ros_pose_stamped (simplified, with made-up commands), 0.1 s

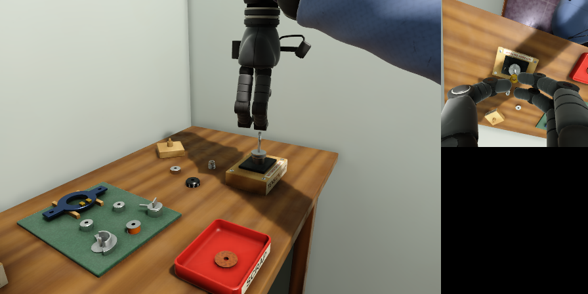R 795 -62 114, 1 0 -100, -81 58 0, 6, tips 0 -17 159, 15 14 161, -15 9 159. Base. Camera 287 188 289, 88 -31 -37, -33 -94 1
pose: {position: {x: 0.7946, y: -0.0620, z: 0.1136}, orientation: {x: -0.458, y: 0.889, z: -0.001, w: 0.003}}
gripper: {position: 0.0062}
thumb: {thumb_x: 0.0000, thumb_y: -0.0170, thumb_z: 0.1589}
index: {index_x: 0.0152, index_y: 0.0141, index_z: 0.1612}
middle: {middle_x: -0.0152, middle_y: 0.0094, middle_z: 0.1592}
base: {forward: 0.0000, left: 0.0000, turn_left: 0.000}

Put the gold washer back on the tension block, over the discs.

pose: {position: {x: 0.7942, y: -0.0615, z: 0.1071}, orientation: {x: -0.458, y: 0.889, z: -0.001, w: 0.003}}
gripper: {position: 0.0000}
thumb: {thumb_x: 0.0000, thumb_y: -0.0142, thumb_z: 0.1577}
index: {index_x: 0.0152, index_y: 0.0099, index_z: 0.1596}
middle: {middle_x: -0.0152, middle_y: 0.0097, middle_z: 0.1593}
base: {forward: -0.0001, left: -0.0001, turn_left: 0.000}
